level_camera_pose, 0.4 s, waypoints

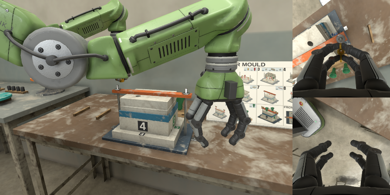R 149 208 367, 0 100 0, 100 0 9, 48, tips 18 -32 147, 18 32 147, -18 31 147, -18 -31 147. L -113 137 765, 0 100 1, -63 -1 78, 0, tips 18 5 145, 18 -9 145, -18 -7 146, -18 7 146. Base. Camera 371, -1 29 96, 100 4 0
R537552342500600500600500509048t500500500i500500500m500500500r500500500 L472534441500600501437499578000t500500500i500500500m500500500r500500500 B500500500

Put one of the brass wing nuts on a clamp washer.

L472534441501600501437500578000t500469477i500544466m500543464r500457464
